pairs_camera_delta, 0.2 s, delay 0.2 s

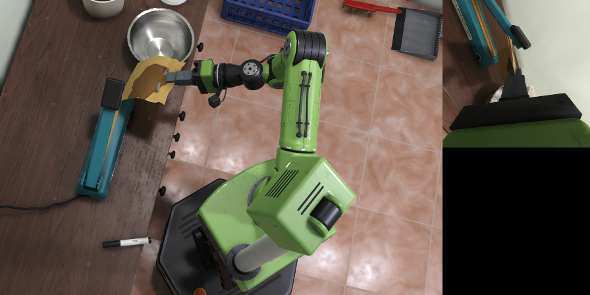R -135 -186 1654, -97 2 23, -22 -43 -88, 2. Camera 1757, 14 -28 -95

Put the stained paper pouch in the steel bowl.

position x=+40 y=-55 z=-21 rotation rx=-6.6 ry=+11.7 rz=+10.4 grip=-2
